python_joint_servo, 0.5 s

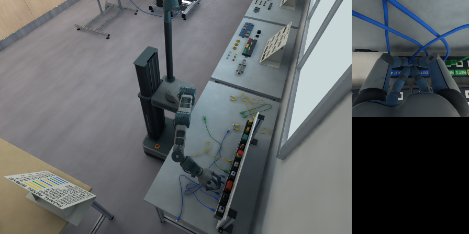R joints 32 42 70 54 -57 23 -81, 601 -534 73, 79 2 -61, 41 72 57, 8, tips 0 -19 156, 18 0 156, 0 9 152, -10 0 152. Torso joints 579. Base. Camera 551 -1026 1385, -25 54 -81, 91 42 -1
arm.servo_j([0.559, 0.737, 1.226, 0.948, -0.993, 0.402, -1.420])
arm.gripper.move(0.008)
arm.move_thumb(0.000, -0.019, 0.156)
arm.move_index(0.018, 0.000, 0.156)
arm.move_middle(0.000, 0.009, 0.152)
arm.move_ring(-0.010, 0.000, 0.152)
torso.move(0.579)
base.move(0.000, 0.000, 0.000)

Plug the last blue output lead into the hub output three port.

arm.servo_j([0.569, 0.722, 1.237, 0.933, -0.997, 0.398, -1.420])
arm.gripper.move(0.000)
arm.move_thumb(0.000, 0.009, 0.137)
arm.move_index(-0.023, 0.000, 0.124)
arm.move_middle(0.000, -0.021, 0.126)
arm.move_ring(0.020, 0.000, 0.127)
